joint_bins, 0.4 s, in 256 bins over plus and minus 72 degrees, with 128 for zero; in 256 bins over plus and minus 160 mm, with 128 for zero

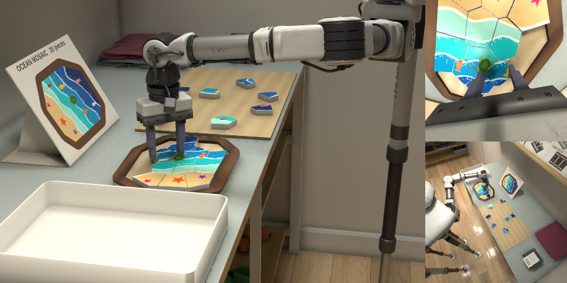R joints -56 102 97 90 77 83 -136, 786 114 42, 0 0 -100, 97 25 -1, 53. Torso joints 550. Base. Camera 939 1526 626, -16 -91 -37, -98 18 -2

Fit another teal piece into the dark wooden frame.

128 128 128 128 128 128 128 157 128 128 128 128
